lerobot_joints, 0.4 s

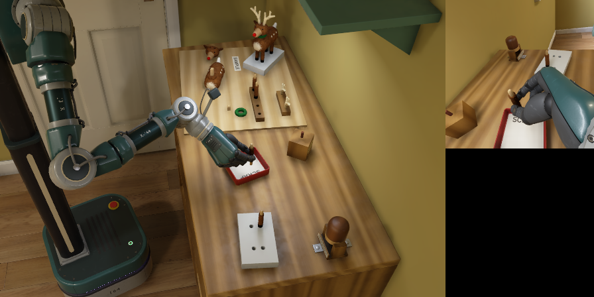R joints -20 47 5 115 -11 -73 143, 453 -482 96, 76 -13 -63, -18 -98 -1, 2, tips 15 34 124, 17 57 125, 7 45 63, -11 43 56, -22 42 51. Torso joints 821. Base. Camera -16 -1207 1028, 32 61 -72, 88 -47 0
{"j1.pos": -20.2, "j2.pos": 47.4, "j3.pos": 5.2, "j4.pos": 115.2, "j5.pos": -11.4, "j6.pos": -72.9, "j7.pos": 142.7, "grip.pos": 2, "thumb_x.pos": 15.1, "thumb_y.pos": 33.9, "thumb_z.pos": 124.2, "index_x.pos": 16.6, "index_y.pos": 56.7, "index_z.pos": 125.3, "middle_x.pos": 6.6, "middle_y.pos": 44.7, "middle_z.pos": 63.2, "ring_x.pos": -10.5, "ring_y.pos": 42.5, "ring_z.pos": 55.9, "little_x.pos": -22.0, "little_y.pos": 41.8, "little_z.pos": 51.3, "t1.pos": 820.5, "forward.pos": 0.0, "left.pos": 0.0, "turn_left.pos": 0.0}

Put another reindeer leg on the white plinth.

{"j1.pos": -31.8, "j2.pos": 48.5, "j3.pos": 19.2, "j4.pos": 113.1, "j5.pos": -7.5, "j6.pos": -70.0, "j7.pos": 144.8, "grip.pos": 0, "thumb_x.pos": 17.1, "thumb_y.pos": 45.9, "thumb_z.pos": 120.2, "index_x.pos": 18.0, "index_y.pos": 46.3, "index_z.pos": 121.5, "middle_x.pos": 6.6, "middle_y.pos": 44.8, "middle_z.pos": 63.1, "ring_x.pos": -10.7, "ring_y.pos": 42.8, "ring_z.pos": 55.6, "little_x.pos": -21.6, "little_y.pos": 41.8, "little_z.pos": 51.3, "t1.pos": 819.9, "forward.pos": 0.0, "left.pos": 0.0, "turn_left.pos": 0.0}
